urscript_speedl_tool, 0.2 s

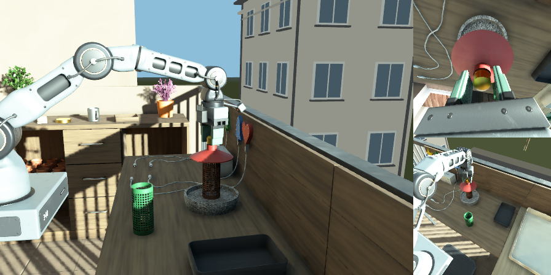R 17 238 1057, 0 100 1, 57 1 -82, 40. Camera 456, 0 22 98, 100 -1 0

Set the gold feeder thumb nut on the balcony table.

speedl(in_tool([0.002, -0.001, 0.000, 0.00, 0.01, 2.07]), a=5)
rq_move(145)
